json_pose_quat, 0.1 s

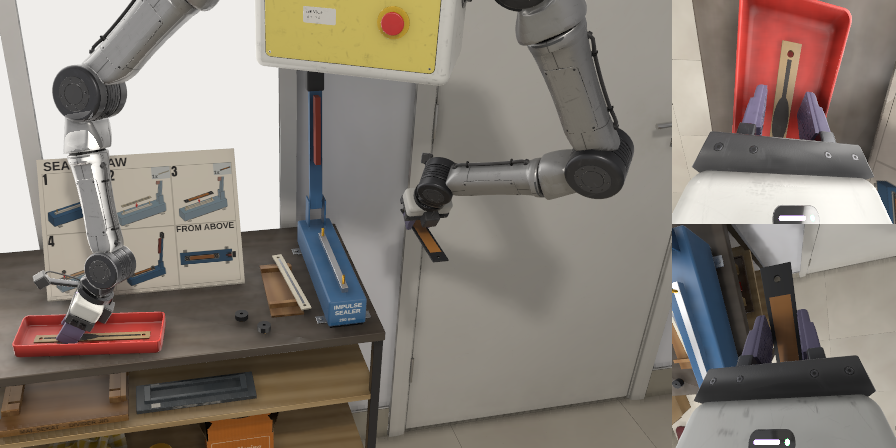R 307 -75 154, 51 27 -82, 46 -89 0, 33. L -122 536 25, -19 51 -84, 94 35 0, 40. Base. Camera -1198 -265 979, 85 21 -49, 26 -97 3
{"right": {"position": [0.307, -0.075, 0.154], "rotation": [0.073, -0.925, -0.227, -0.295], "gripper": 0.033}, "left": {"position": [-0.122, 0.536, 0.025], "rotation": [0.233, -0.549, -0.787, -0.159], "gripper": 0.040}, "base": [0.000, 0.000, 0.000]}

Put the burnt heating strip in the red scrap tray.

{"right": {"gripper": 0.025}, "left": {"position": [-0.122, 0.536, 0.039]}}
